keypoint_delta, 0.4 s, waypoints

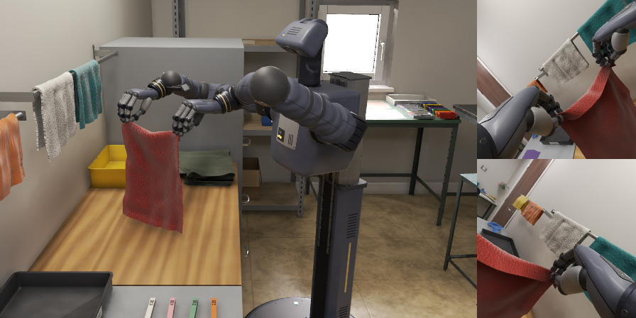R -342 379 1442, -37 81 -45, -51 -58 -64, 0, tips 17 46 121, 22 60 125, 4 59 125, -13 54 121, -27 55 110. L -168 379 1320, -52 81 -26, 73 58 35, 0, tips 17 -42 123, 21 -58 126, 4 -55 125, -13 -51 122, -28 -53 109. Base. Camera 731, 0 33 94, 100 -1 0

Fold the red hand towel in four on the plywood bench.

R475527465t501520490i499484494m500491496r500501500l500501500 L475528463t502475487i499518492m501507497r500500500l500500500 B500500500
